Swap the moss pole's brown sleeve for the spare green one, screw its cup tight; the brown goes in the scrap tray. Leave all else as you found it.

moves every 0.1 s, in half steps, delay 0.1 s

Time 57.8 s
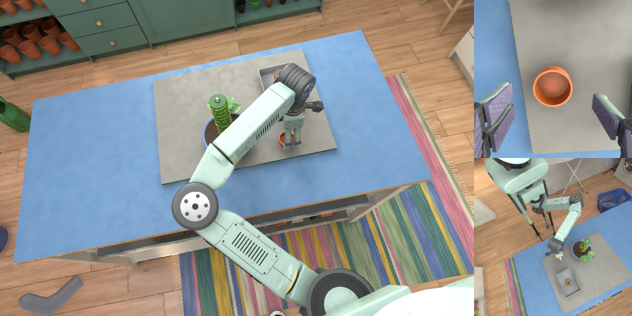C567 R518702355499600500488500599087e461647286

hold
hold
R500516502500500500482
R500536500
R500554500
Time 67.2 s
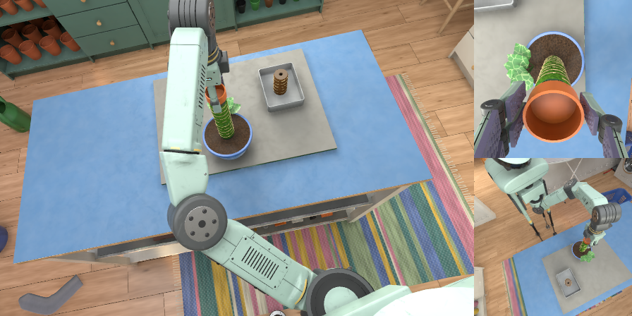C567 R470652358500600500529500404061e467627275

R500500500500374500500e500500500
R500500500500384500486e500500500
R500500500500424500500
hold
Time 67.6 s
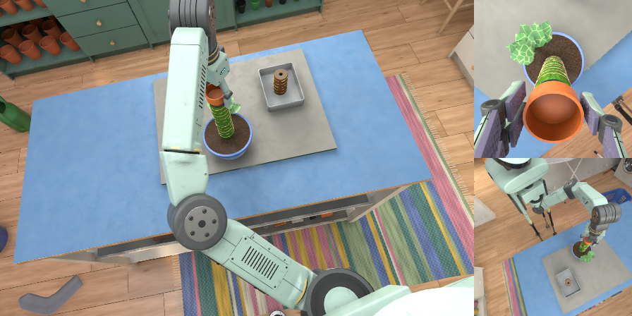C567 R470652358500600500587500451060e467627275

hold
hold
hold
hold
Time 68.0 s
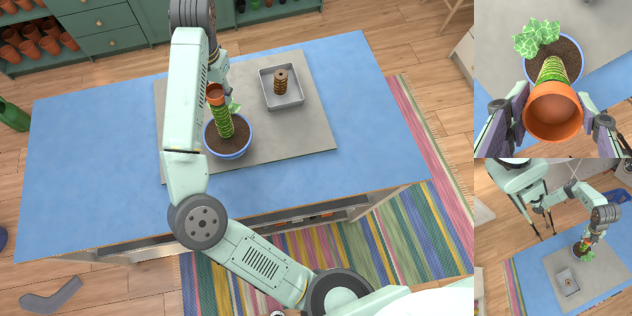C567 R470652358500600500593500463052e467626275

R500500500500550500500
R500500500500598500500
R500500500500622500500
R500500500500624500500
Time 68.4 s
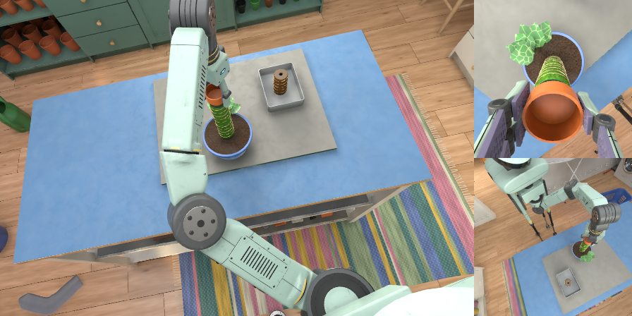C567 R470652358500600500575500434052e466628276

R500500500500628500500
R500500500500624500500
R500500500500626500500e499508506
R500500500500626500500e502500502
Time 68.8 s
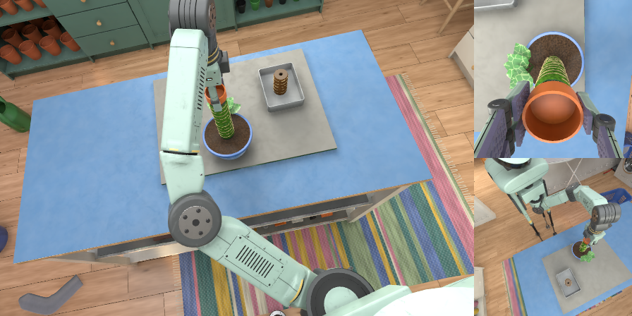C567 R470652358500600500486500401052e464632278

R500500500500624500500e502498500
R500500500500628500500e500498502
R500500500500624500500e500500502
R500500502500622500500e500500502
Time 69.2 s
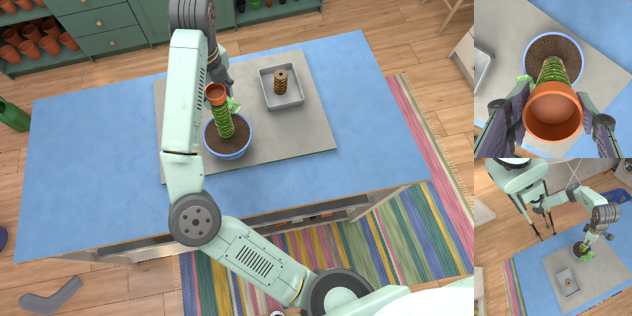C567 R470652358500600500413500450052e464632278

R500500502500624500500e502500502
R500500502500626500500e502498500
R500500500500626500500
R500500500500624500500e500500500
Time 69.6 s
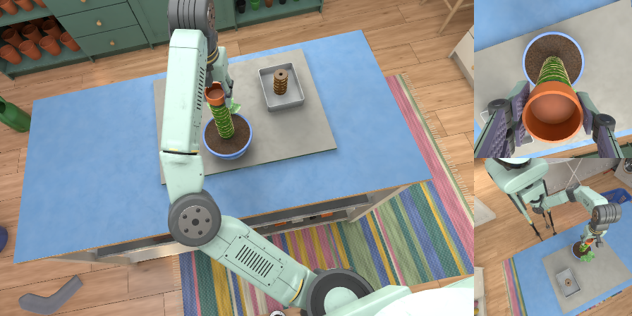C567 R470652358500600500407500536052e464633278

R500500500500624500500e502496498
R500500500500626500500e502496498
R500500500500624500500e500500500
R500500500500626500500e500500500
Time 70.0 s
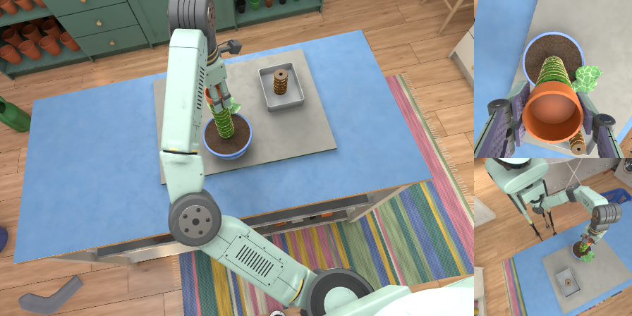C567 R470652358500600500458500591052e465632278

R500500500500626500500e500500500
R500500500500628500500e500500500
R500500500500624500500e500500500
R500500500500624500500e500500500
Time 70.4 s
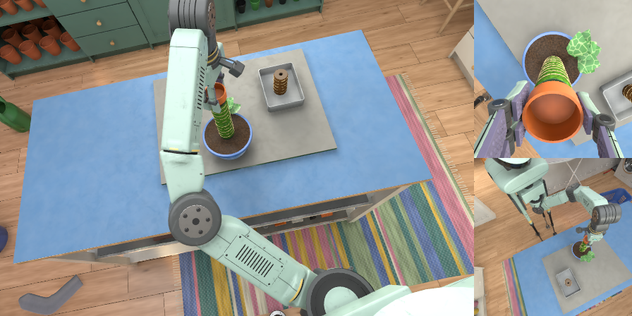C567 R470652358500600500555500583052e465632278

R500500500500624500500e500500498
R500500500500616500510e500500500
R500500500500576500509
hold
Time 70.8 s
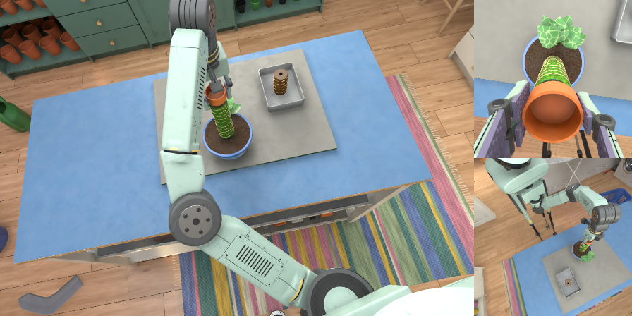C567 R470652358500600500599500515053e465632278

hold
R500500500500500500500
hold
hold
R500500500500450500500
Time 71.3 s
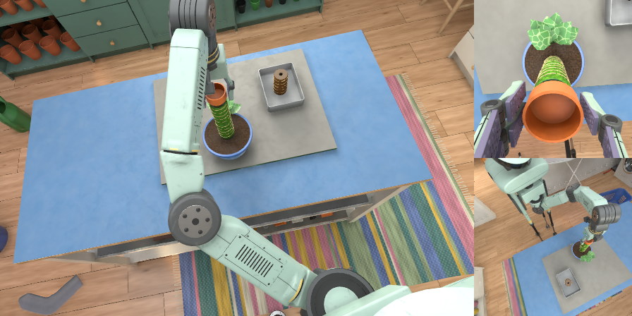C567 R470652358500600500600500509061e465633278

R500500500500400500500
R500500500500376500500
R500500500500376500500e511474486
R500500500500376500500
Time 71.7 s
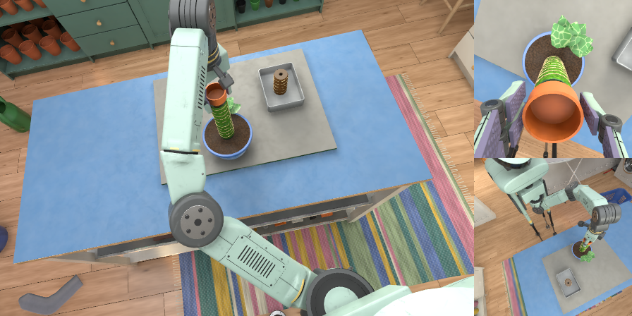C567 R470652358500600500573500569061e465630277

R500498500502374500500e507484489
R500500500502376500500e501496496
R500500500500376500500e500500498
R500500500500374500500e500500500
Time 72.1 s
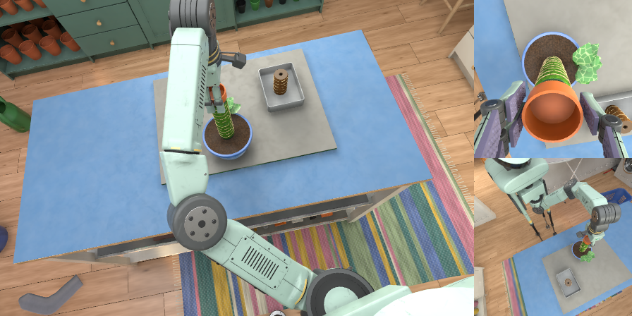C567 R470652358500600500481500598061e467627275

R500500500500374500500e500500500
R500500500500374500500e501500496
R500500500500376500500e500500500
R500500500500378500500e498502500
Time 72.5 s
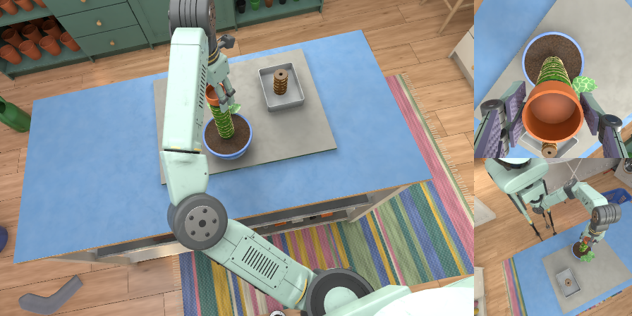C567 R470652358500600500411500546061e467627275

R500500500500376500500e498502500
R500500500500374500500e500500498
R500500500500374500500e500500498
R500500500500374500500e500500498
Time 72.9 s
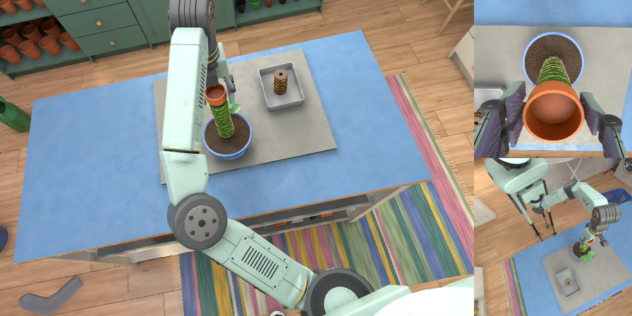C567 R470652358500600500408500461061e467627275

R500500500500374500500e500502500
R500500500500376500500e500502500
R500500500500376500500e500500500
R500500500500372500500e498500500
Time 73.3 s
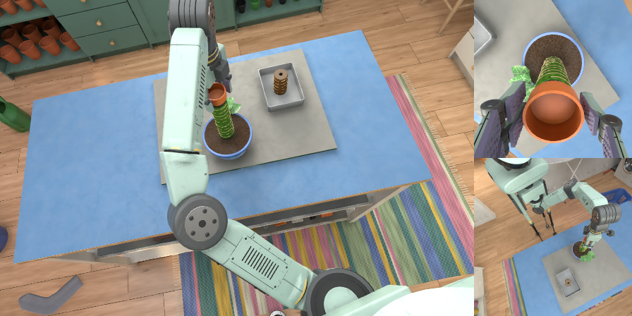C567 R470652358500600500473500404061e467627275

R500500500500374500500e500500500
R500500500500374500500e500500500
R500500500500376500500e500500500
R500500500500376500500e500500502
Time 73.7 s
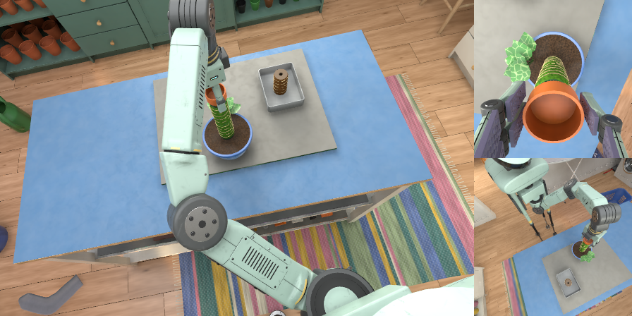C567 R470652358500600500550500413061e467627275

R500500500500384500486e500500502
R500500500500424500500
hold
hold
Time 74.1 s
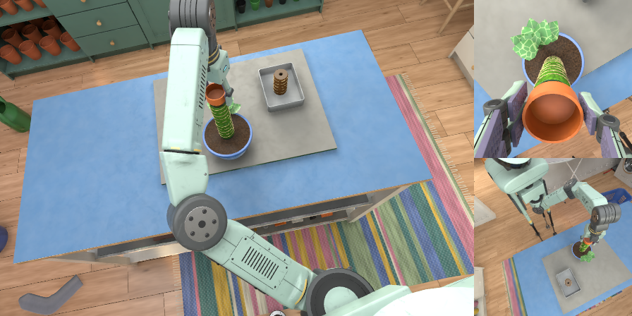C567 R470652358500600500593500463052e467626275

hold
R500500500500500500500
hold
hold
R500500500500550500500
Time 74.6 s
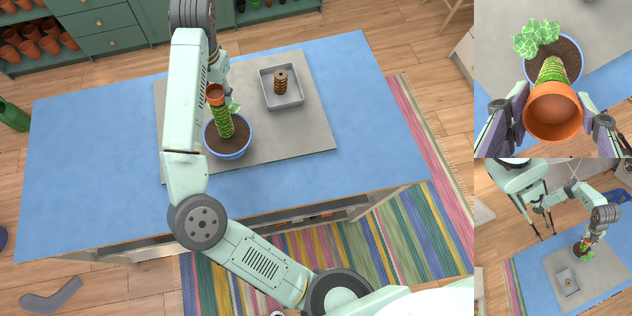C567 R470652358500600500593500463052e467626275

R500500500500600500500
R500500500500622500500
R500500500500622500500
R500500500500626500500
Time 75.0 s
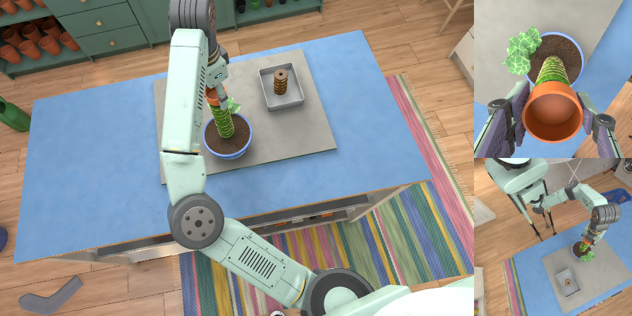C567 R470652358500600500540500408052e465630276

R500500500500626500500
R500500500500626500500e498506508
R500500500500624500500
R500500500500624500500e500500500
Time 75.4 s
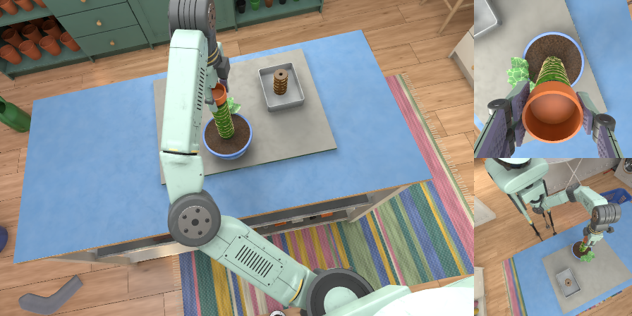C567 R470652358500600500453500412052e464633278

R500500502500624500500e502498500
R500500502500626500500e502496498
R500500502500626500500
R500500500500626500500e500500500
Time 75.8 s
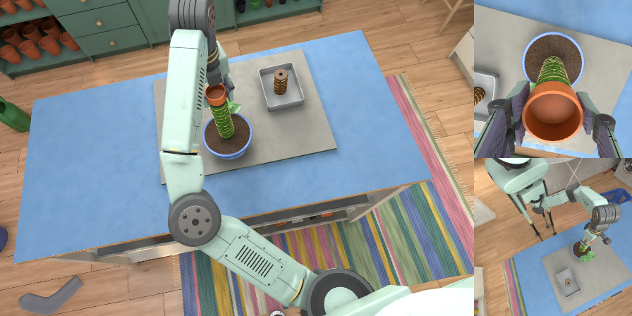C567 R470653358500600500402500481052e464633278

R500500500500626500500e500498498
R500500500500624500500e500498498
R500500500500624500500e500500500
R500500500500626500500e500500500
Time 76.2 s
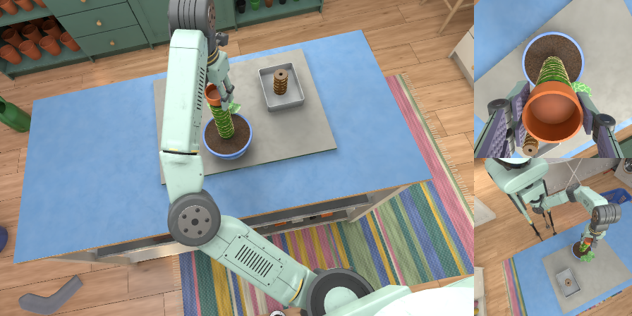C567 R470653358500600500417500556052e464633278

R500500500500626500500e500500500
R500500500500626500500e500500500
R500500500500626500500e500500500
R500500500500626500500e500500500
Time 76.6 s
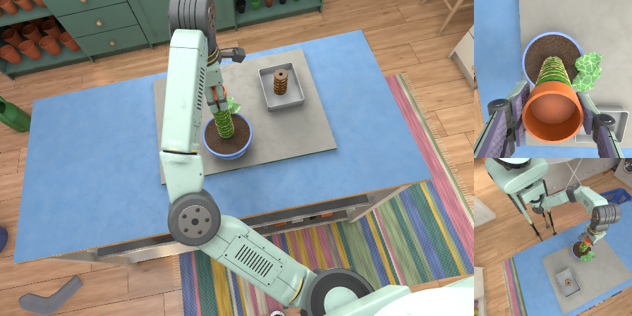C567 R470653358500600500503500600052e464633278

R500500500500624500500e500500500
R500500500500628500500e500500498
R500500500500626500500e500500498
R500500500500624500500e500500500
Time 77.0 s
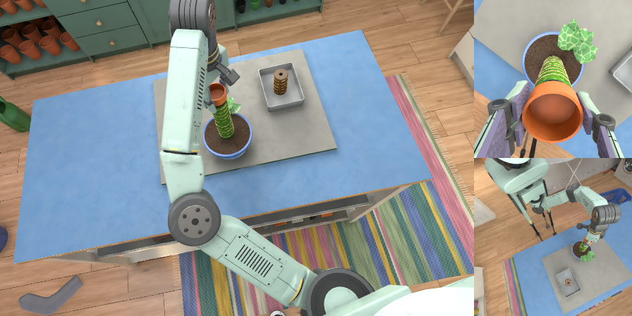C567 R470653358500600500579500561052e464633278

R500500500500618500510e500500500
R500500500500576500509
hold
hold
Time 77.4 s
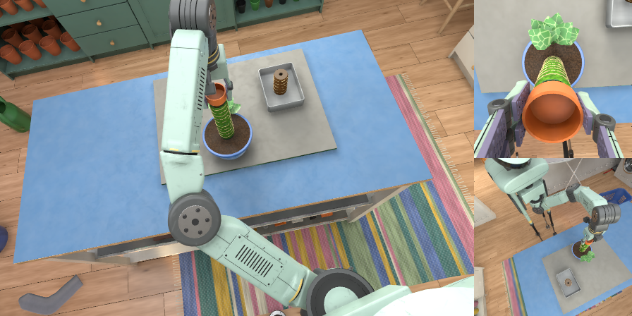C567 R470653358500600500600500509052e464633278

R500500500500500500500
hold
hold
hold
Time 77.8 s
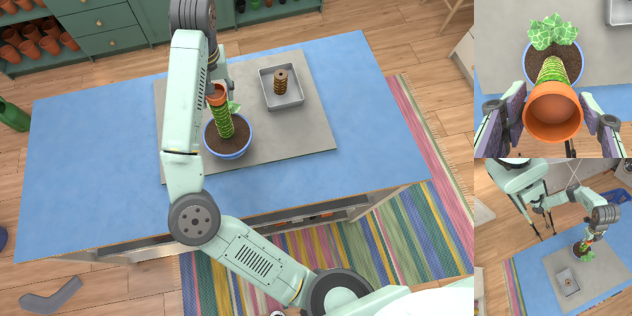C567 R470653358500600500600500509061e464633278

hold
hold
R500500500500450500500
R500500500500400500500
R500500500500378500500
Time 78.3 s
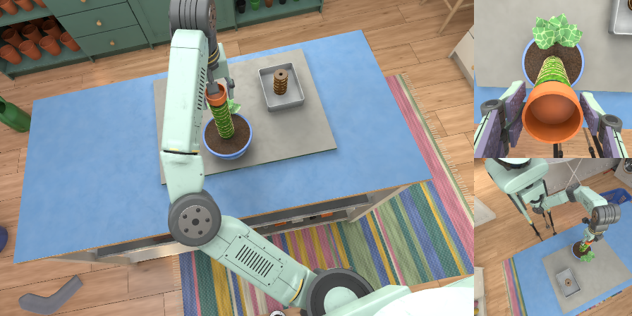C567 R470653358500600500591500542061e465632277

R500500500500376500500
R500500500500376500500e511474486
R500500500500374500500
R500498500502374500500e506488493
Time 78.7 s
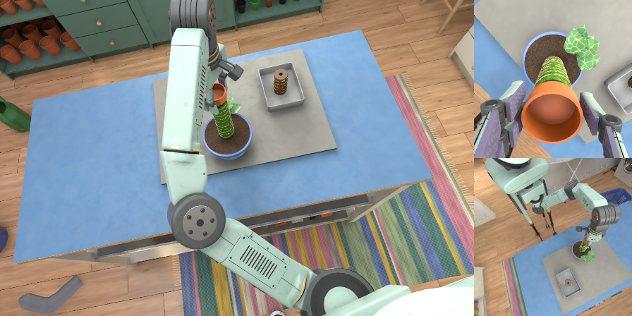C567 R470653358500600499525501597061e467627275

R500500500502374500500e498502498
R498502500500374500500e498504500
R498500500500376500500e500500500
R500498500500378500500e500500500
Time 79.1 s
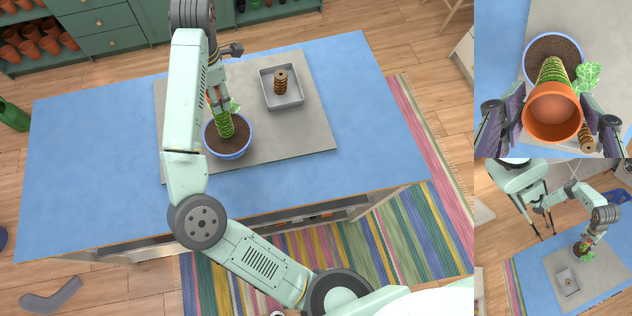C567 R470653358500600500441500581061e467627275

R500500500500374500500e500500500
R500500500500376500500e500500500
R500500500502376500500e498502498
R500500500502374500500e498500498
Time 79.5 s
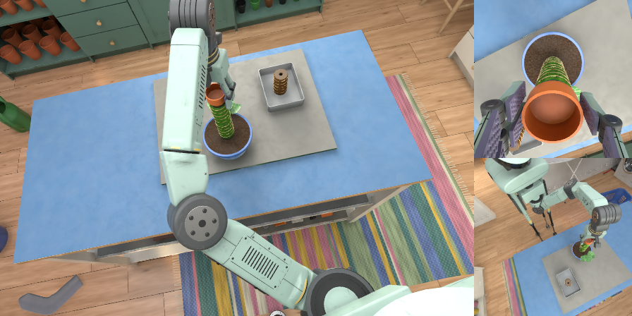C567 R470653358500600500400500504061e467627275

R500500500500374500500e500500500
R500500500500376500500e500500502
R500500500500376500500e500500502
R500500500500378500500e500500500
